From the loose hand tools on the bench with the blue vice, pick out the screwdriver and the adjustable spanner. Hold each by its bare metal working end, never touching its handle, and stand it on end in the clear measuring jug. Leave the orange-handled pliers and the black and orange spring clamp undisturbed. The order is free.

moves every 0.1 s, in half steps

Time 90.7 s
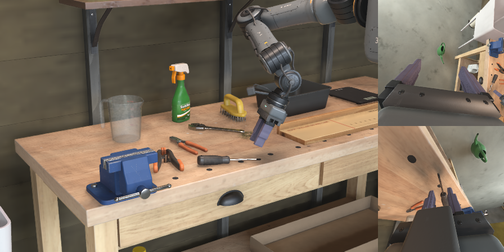C518 R552648659458590492518500402032e557565732 L621574506444581483446480581094e732524508

hold
hold
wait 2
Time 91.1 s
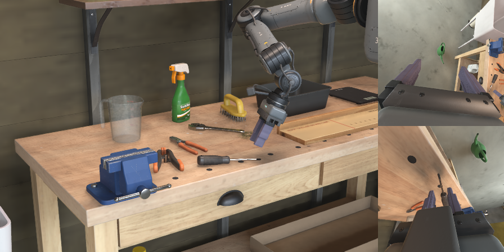C518 R552648659458590492518500402032e557565732 L621574506444581483446480581094e732524508

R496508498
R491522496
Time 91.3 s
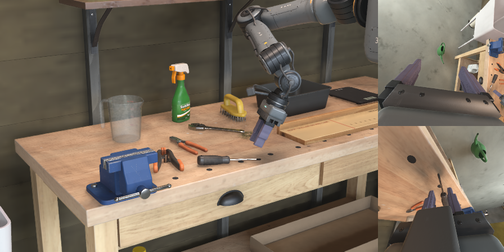C518 R552649659458590492518500402032e557565732 L621574506444581483446480581094e732524508

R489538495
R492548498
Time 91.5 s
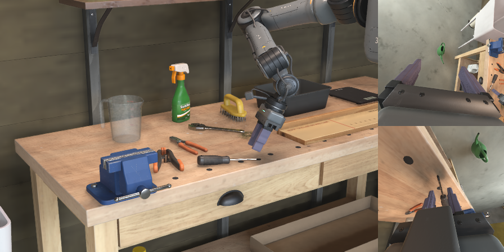C518 R551653659458590493518500402032e557566733 L621574506444581483446480581094e732524508

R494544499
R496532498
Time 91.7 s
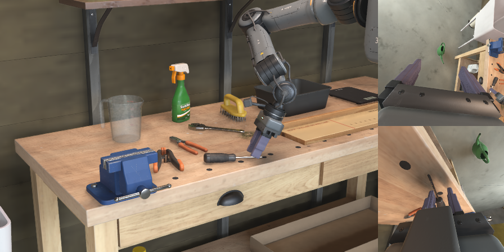C518 R550658659458590493518500402032e559567734 L621574507444581483446480581094e732524508

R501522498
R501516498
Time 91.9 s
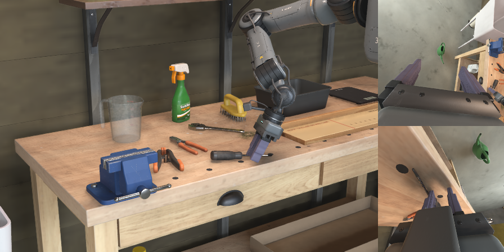C518 R550661658458590493518500402032e559568734 L621574506444581483446480581094e732524508

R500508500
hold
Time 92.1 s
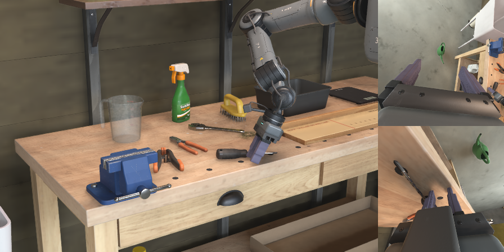C518 R550661658458590492518500402032e559568734 L621574507444581483446480581094e732524508

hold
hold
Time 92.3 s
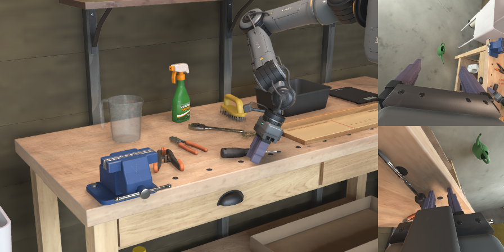C518 R550661658458590492518500402032e559568734 L621574506444581483446480581094e732524508

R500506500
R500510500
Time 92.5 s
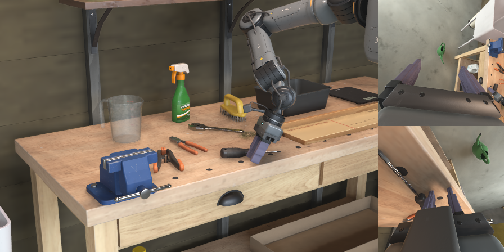C518 R550661658458590492518500402032e559568734 L621574507444581483446480581094e732524508

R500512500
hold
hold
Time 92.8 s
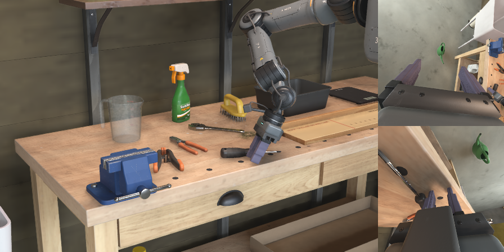C518 R550661658457590492518500402032e559568734 L621574507444581483446480581094e732524508

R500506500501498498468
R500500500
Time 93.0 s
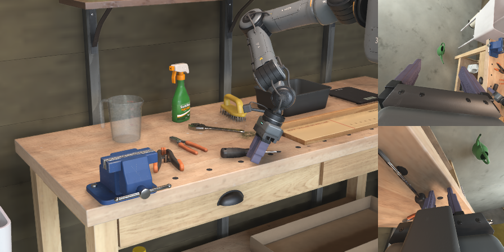C518 R550661658458591492518500402032e559568734 L621574506444581483446480581094e732524508

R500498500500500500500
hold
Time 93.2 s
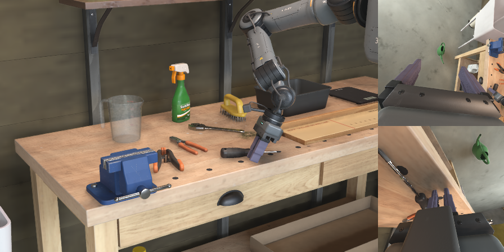C518 R550661658458590492518500402017e559568734 L621574507444581483446480581094e732524508

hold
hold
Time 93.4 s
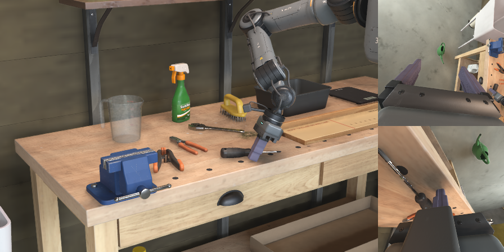C518 R550661658458590492518500402000e559568734 L621574506444581483446480581094e732524508

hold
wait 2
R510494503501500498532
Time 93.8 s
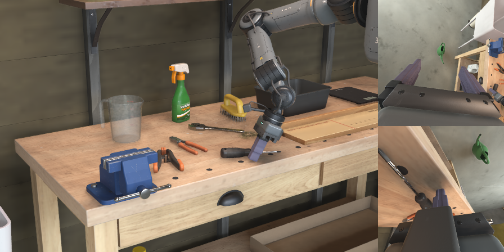C518 R550661658458590492518500402000e559568734 L621574506444581483446480581094e732524508

R520488505
R534478512500500496500
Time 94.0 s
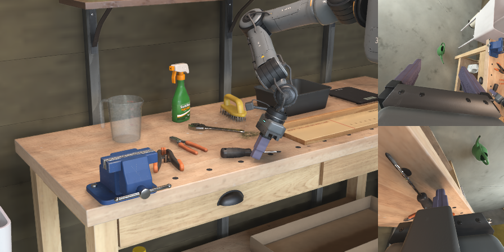C518 R553659659459591492518500402000e559568734 L621574506444581483446480581094e732524508

R549472523502500492500
R553470537503500490500
